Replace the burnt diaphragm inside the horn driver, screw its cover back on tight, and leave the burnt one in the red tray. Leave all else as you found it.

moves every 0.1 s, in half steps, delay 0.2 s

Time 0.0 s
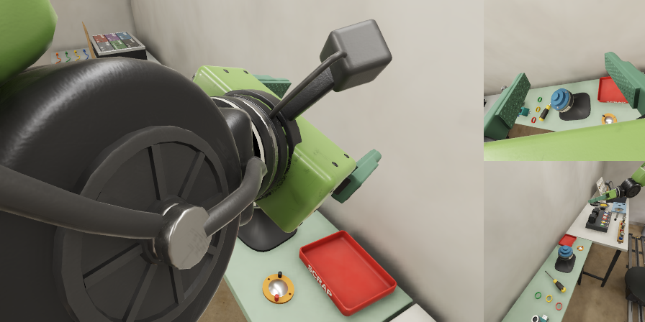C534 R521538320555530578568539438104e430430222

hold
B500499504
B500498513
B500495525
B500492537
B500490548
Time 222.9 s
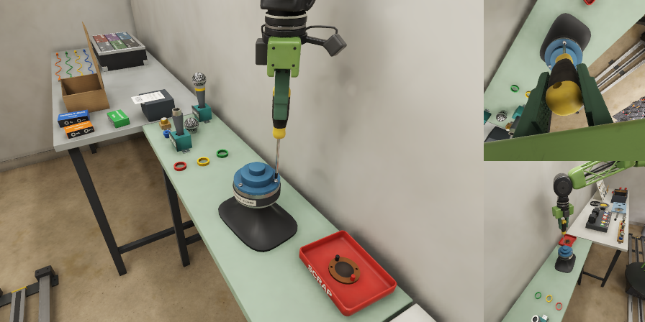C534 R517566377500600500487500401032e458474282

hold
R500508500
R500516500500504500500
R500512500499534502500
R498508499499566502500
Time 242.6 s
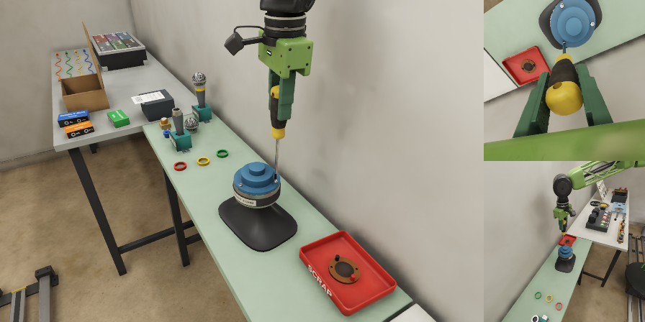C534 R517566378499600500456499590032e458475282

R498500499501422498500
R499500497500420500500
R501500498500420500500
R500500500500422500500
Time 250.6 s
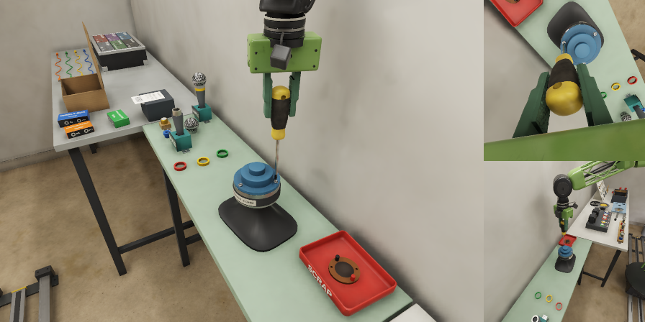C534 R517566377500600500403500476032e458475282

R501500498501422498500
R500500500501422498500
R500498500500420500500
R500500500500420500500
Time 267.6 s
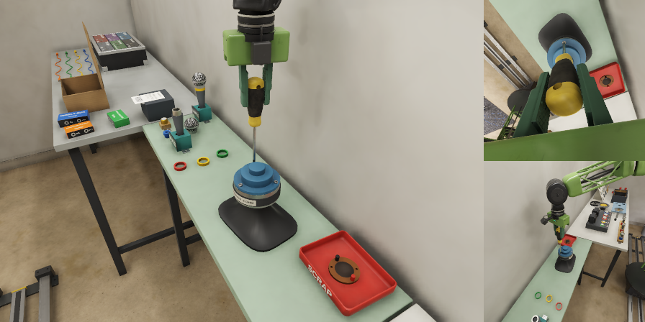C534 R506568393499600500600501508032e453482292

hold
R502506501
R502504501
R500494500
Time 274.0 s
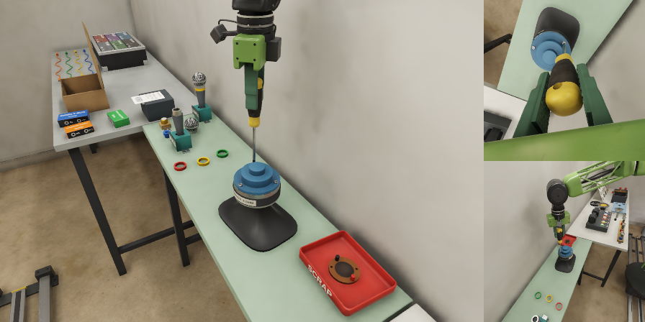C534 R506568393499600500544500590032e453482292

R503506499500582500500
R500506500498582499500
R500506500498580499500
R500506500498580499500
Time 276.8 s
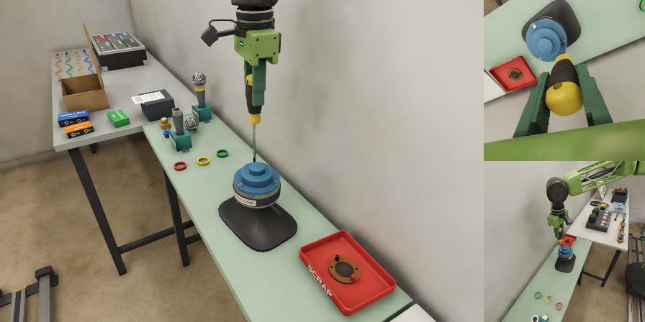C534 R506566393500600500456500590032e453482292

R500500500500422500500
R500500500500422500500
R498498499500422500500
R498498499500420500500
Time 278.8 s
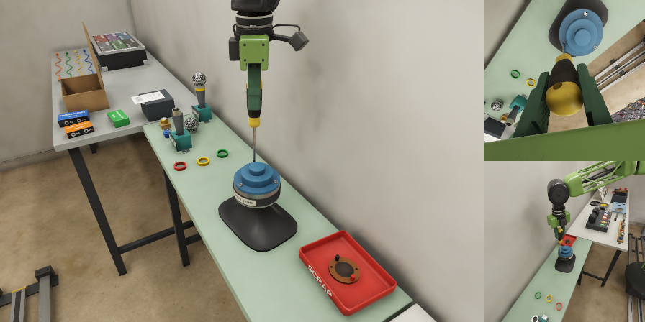C534 R506568392500600501488501401032e453481292

R499508502498580499500
R499508502500582500500
R500508500499582502500
R502508501499580502500
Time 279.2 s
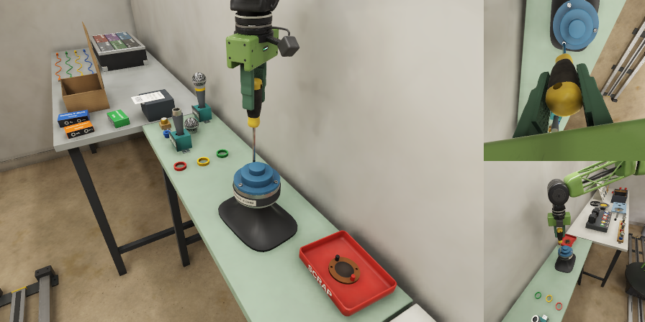C534 R505568392500600501435501424032e452481292

R499508502500580500500
R499508502500580500500
R501508503499580502500
R501508503499582502500
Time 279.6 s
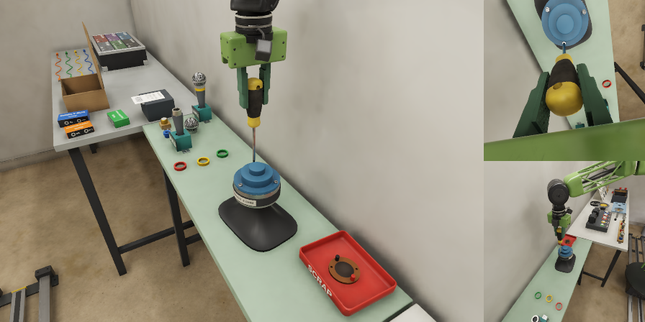C534 R505568392500600501404501473032e452481292

R502508501500582500500
R500508500500580500500
R502508501500580500500
R501508503500582500500
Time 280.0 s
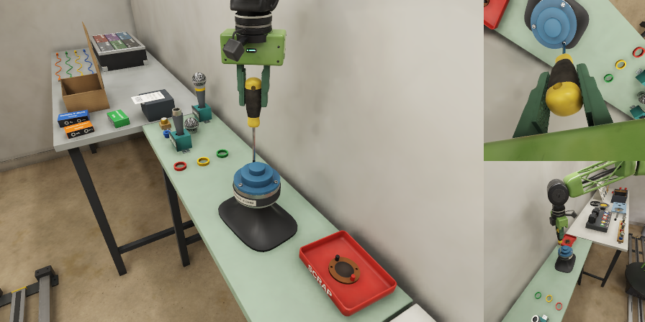C534 R505568393500600500406500533032e453481292

R501508503500582500500
R503508502500580500500
R502508501500580500500
R502508501500582500500
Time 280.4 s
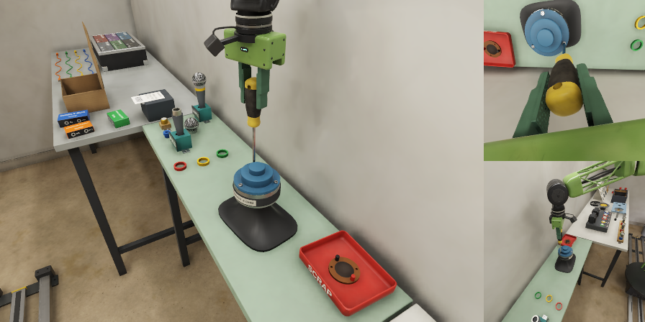C534 R505568393500600500441500581032e453482293

R502508501500582500500
R502508501500580500500
R502506501500580500500
R502506501500580500500
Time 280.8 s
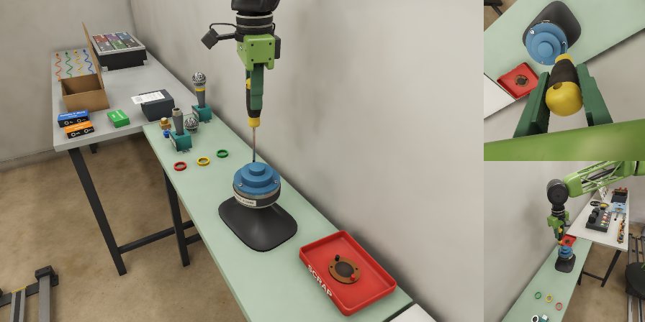C534 R506568393499600500498500600032e453482292

R503506499500580500500
R503506499500582500500
R502506501498582499500
R502506501498580499500
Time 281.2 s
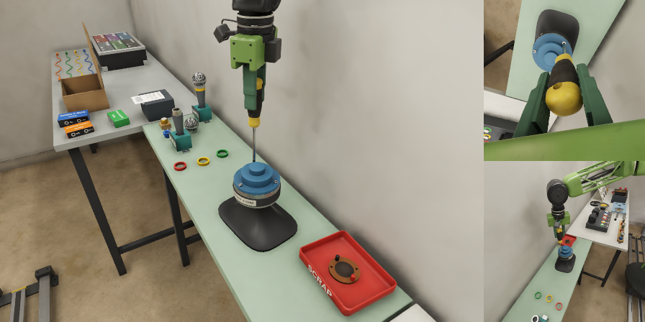C534 R506568393499600501555500584032e453482292

R503506499500580500500
R503506499500582500500
R502506501498582499500
R500506500498580499500
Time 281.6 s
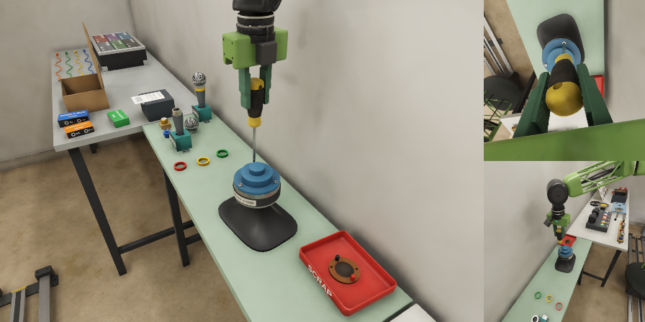C534 R506568393499600501593501537032e453482292

R501506498500558500500
R501506498500528500500
hold
hold
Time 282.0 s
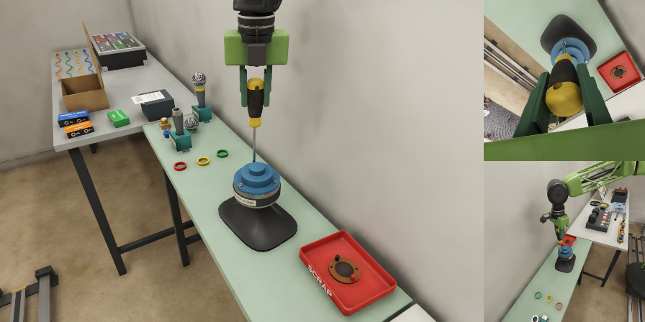C534 R506568392499600501600501497032e453481292

R502504501498500499500
R502496501
R502488501498496499500
R500488500501468498500
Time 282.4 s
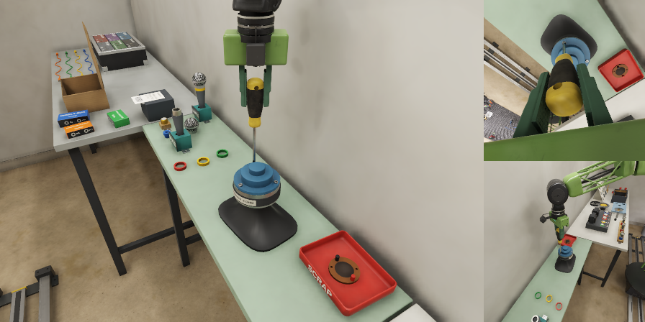C534 R506568393499600500600501497032e453482292

R500496500501436498500
R500500500500424500500
R499500502500422500500
R499498502500422500500
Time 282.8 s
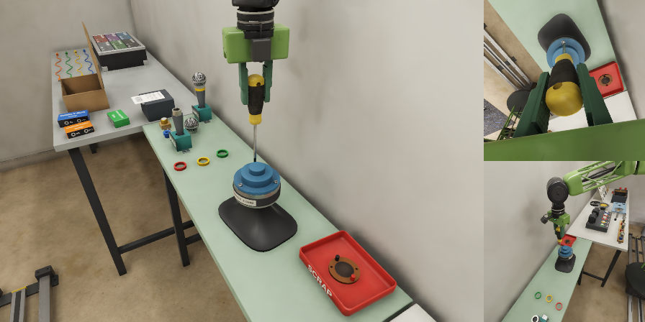C534 R506566393500600501593500536032e453481292

R500498500500422500500
R500502500500422500500
R498500499500422500500
R497498501500422500500
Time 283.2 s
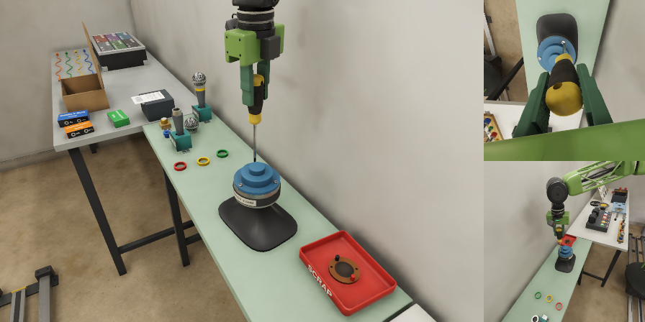C534 R506566393500600501557500582032e453481292

R499500502500422500500
R500500500500422500500
R500500500500420500500
R498498499500420500500
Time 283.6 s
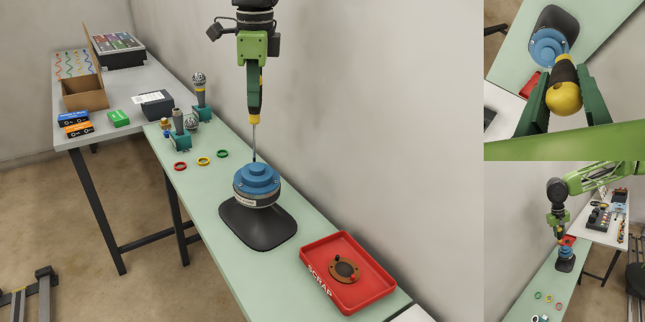C534 R506566393500600500500500600032e453482292

R498500499500422500500
R500500500500422500500
R500500500500422500500
R498500499500422500500
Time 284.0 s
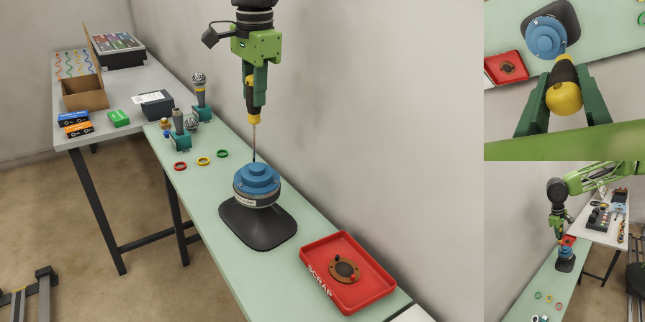C534 R506566393500600500443499582032e453482292

R498498499501422498500
R501500498501422498500
R501500498500422500500
R500500500500422500500
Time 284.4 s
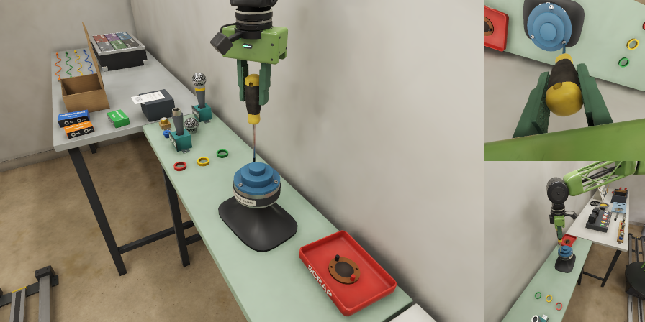C534 R505566393500600500406500535032e452481292

R500498500500420500500
R498498499500420500500
R501500498500422500500
R501500498500422500500
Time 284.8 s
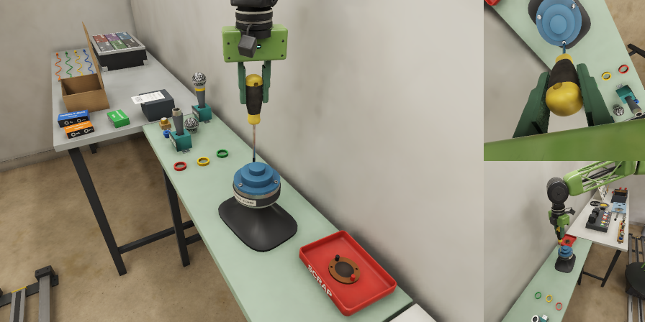C534 R505566393500600500403500475032e453481292

R501500498500422500500
R500500500500422500500
R500500500500422500500
R500500500501422498500
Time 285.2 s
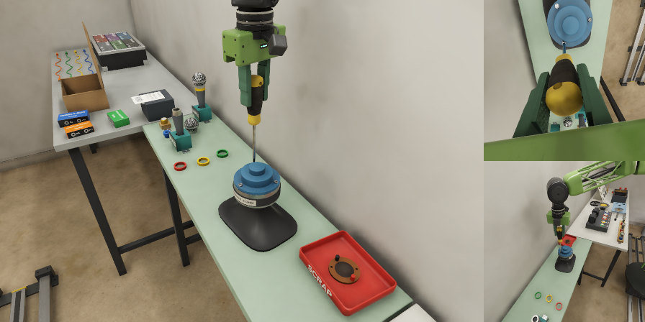C534 R506566392500600500434500425032e453481292

R501498498501422498500
R501498498500424500500
R502508501500448500500
R500518500
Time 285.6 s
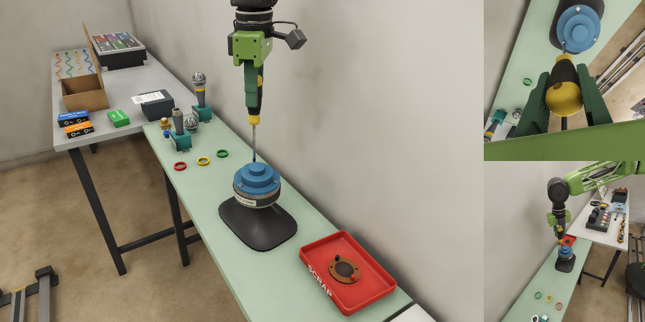C534 R506566392500600500487500401032e453481292

R500514500500524500500
R500508500499560502500
R499508502499576502500
R499508502498580499500
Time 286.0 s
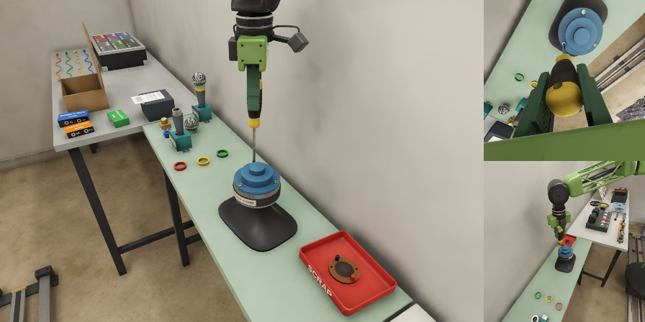C534 R506568392500600501475501403032e453481292

R499508502500580500500
R500508500500580500500
R500508500500580500500
R501508503499582502500
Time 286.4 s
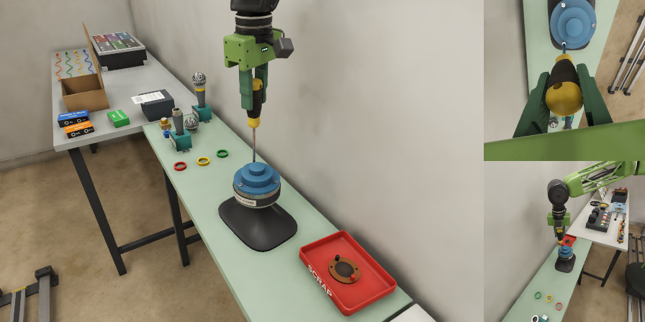C534 R505568392500600501425500434032e453481292

R501508503499582502500
R501508503500580500500
R499508502500580500500
R502508501500582500500
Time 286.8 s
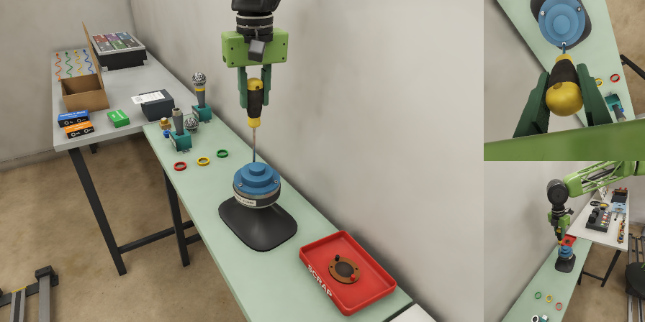C534 R505568392500600500401500488032e453482292

R502508501500582500500
R502508501500580500500
R501506503500580500500
R502506501500580500500
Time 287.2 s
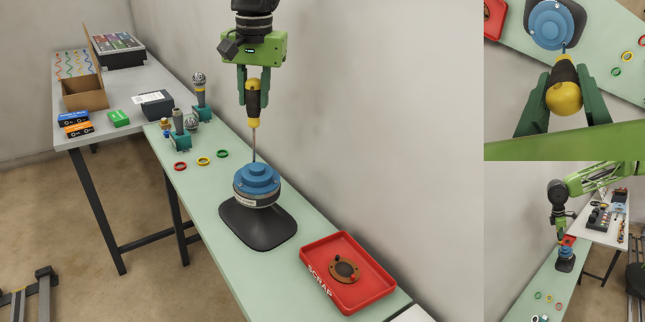C534 R505568393500600500412499547032e453481292

R502506501500580500500
R502506501500582500500
R502506501498582499500
R502506501498580499500
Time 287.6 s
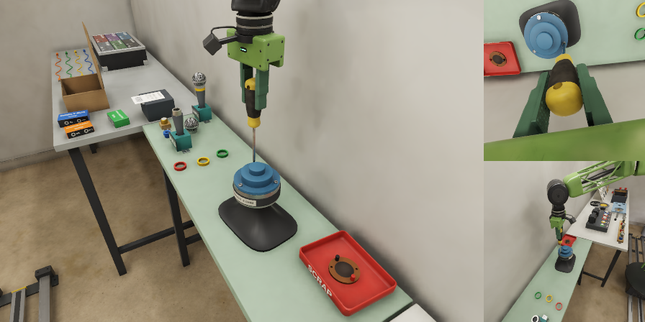C534 R506568393499600501454499589032e453482292

R502506501500580500500
R503506499500582500500
R503506499500582500500
R502506501498580499500
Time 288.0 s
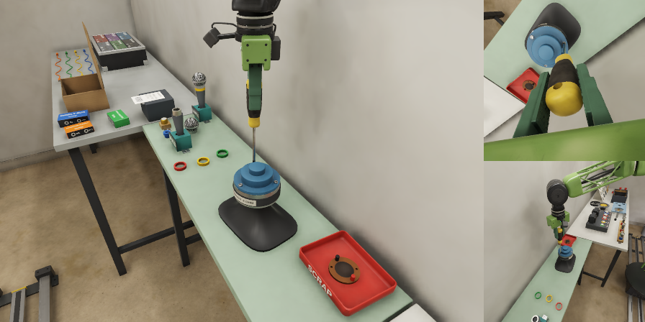C534 R506568393499600501513499599032e453482292

R502506501498580499500
R503506499498580499500
R503506499500580500500
R503506499500582500500
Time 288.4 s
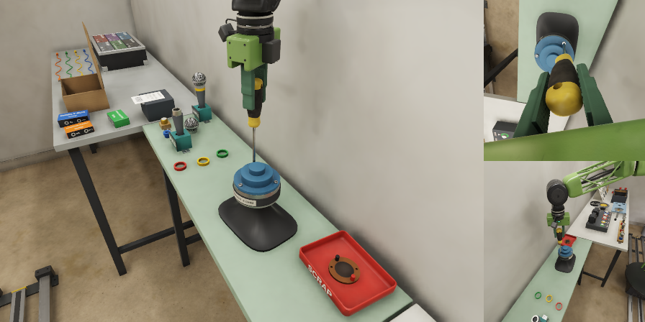C534 R506568393499600501567500575032e453482293

R501506498498582499500
R501506498498580499500
R501506498498580499500
R501506498498560499500
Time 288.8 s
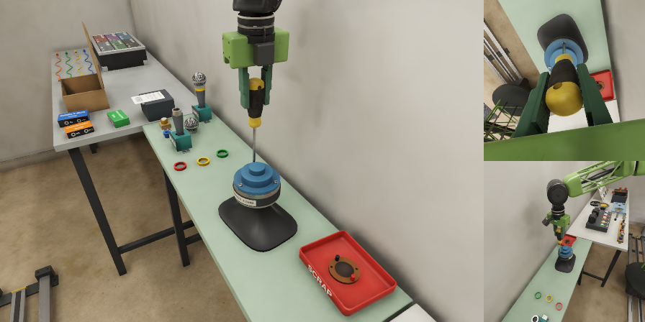C534 R506568393500600501597500523032e453482292

R500506500498528499500
hold
hold
R503504499
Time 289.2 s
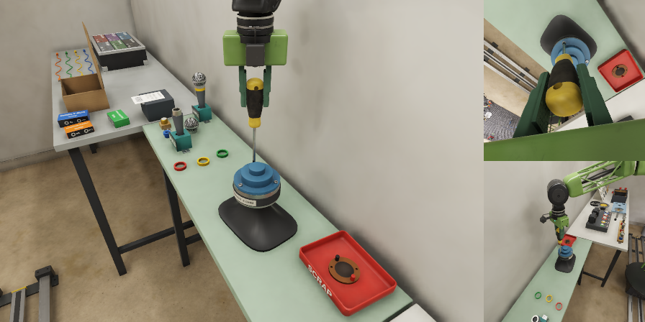C534 R506568393500600501600500497032e453481292

R503496499
R502488501498496499500
R500488500498468499500
R500496500500436500500
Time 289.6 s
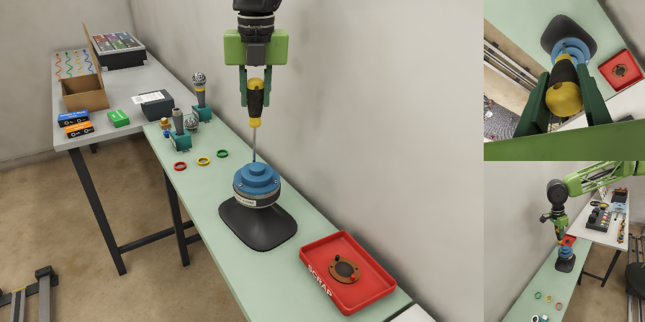C534 R506567393500600500600500498032e453482292

R500500500500424500500
R499498502500422500500
R499500502500422500500
R500502500500422500500
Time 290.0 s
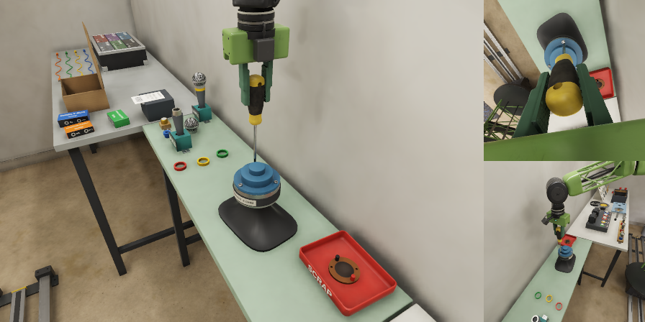C534 R506566393500600500587500550032e453482292

R498500499500422500500
R497498501500422500500
R499500502500422500500
R500500500500422500500
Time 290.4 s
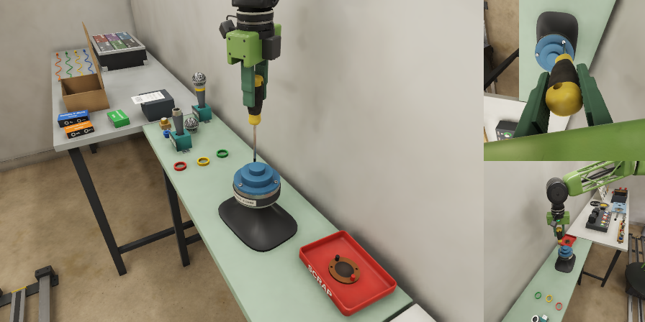C534 R506566393500600500544500590032e453482292

R500500500500422500500
R498498499500420500500
R498500499500420500500
R498500499500422500500
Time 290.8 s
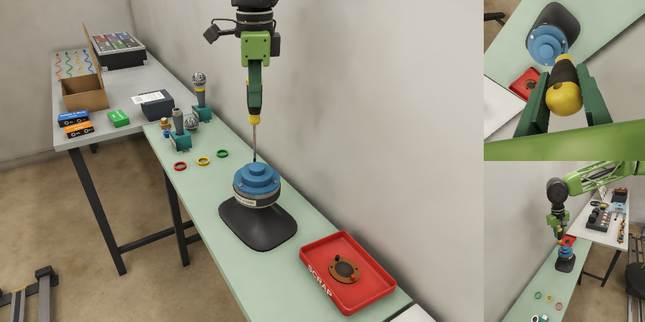C534 R506567393500600500484500599032e453482292

R500500500500422500500
R500500500500422500500
R499500497500422500500
R499498497500422500500
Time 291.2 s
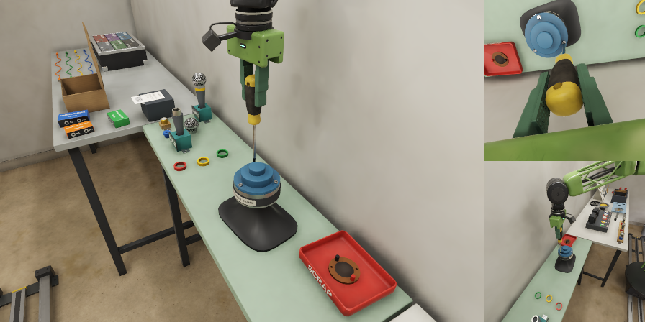C534 R505567393500600500431500573032e453481292

R500498500500422500500
R500500500500422500500
R500500500500420500500
R501498498500420500500
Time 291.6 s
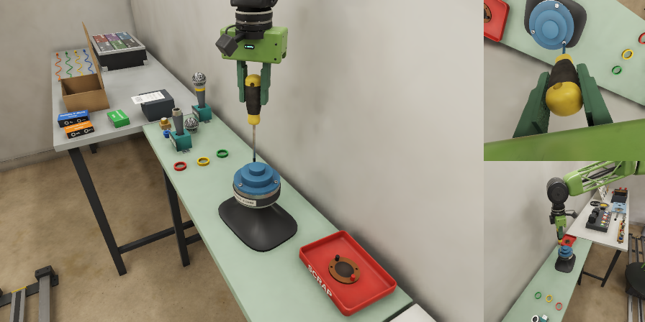C534 R505567393500600500402500521032e453481292

R501500498500422500500
R499500497500422500500
R500498500500422500500
R500500500500422500500
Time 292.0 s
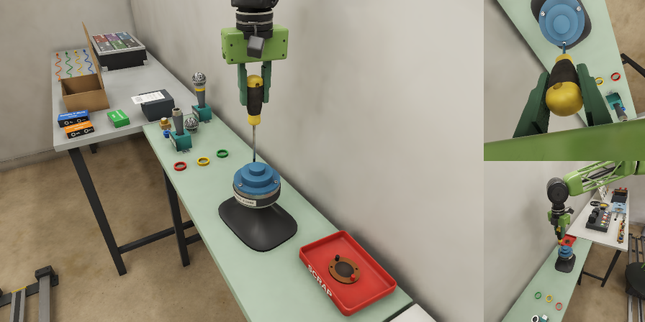C534 R505567392500600500408500461032e453481292

R501500498500422500500
R501498498500422500500
R502498501500422500500
R502502501500422500500
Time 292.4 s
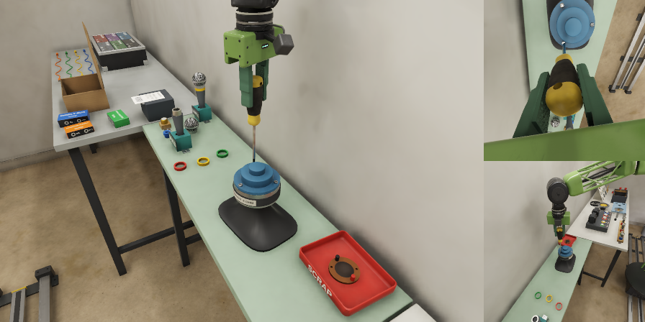C534 R506566392500600500446500416032e453481292

R501502498501424498500
R501508498503448499500
R500516500
R499514502500524500500
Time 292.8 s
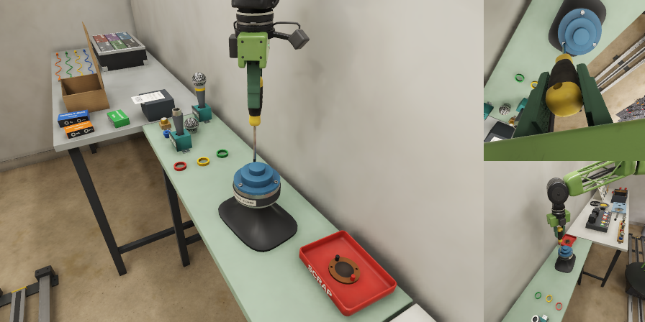C534 R506567392500600501495501400032e453481292

R497508501497560501500
R499508502499576502500
R500508500499580502500
R500508500500580500500
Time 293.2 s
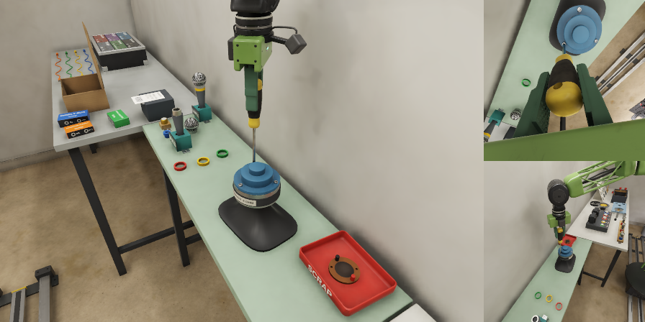C534 R506568392500600500461500408032e453481292

R499508502500580500500
R499508502500580500500
R499508502500580500500
R499508502500582500500
